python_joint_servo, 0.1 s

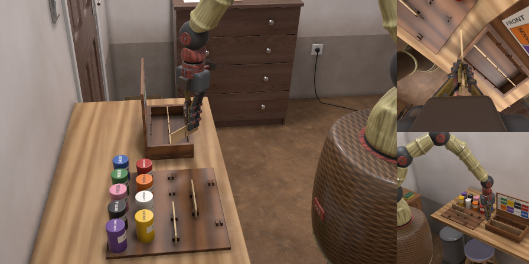R joints 40 26 31 90 4 32 -85, 477 -366 118, 3 2 -100, 67 -75 1, 3. Torso joints 355. Base. Camera 623 752 809, -12 -83 -54, -99 15 0
arm.servo_j([0.705, 0.460, 0.537, 1.573, 0.067, 0.552, -1.492])
arm.gripper.move(0.003)
torso.move(0.355)
base.move(0.000, 0.000, 0.000)

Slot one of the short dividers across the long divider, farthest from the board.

arm.servo_j([0.743, 0.501, 0.510, 1.515, 0.067, 0.587, -1.364])
arm.gripper.move(0.000)
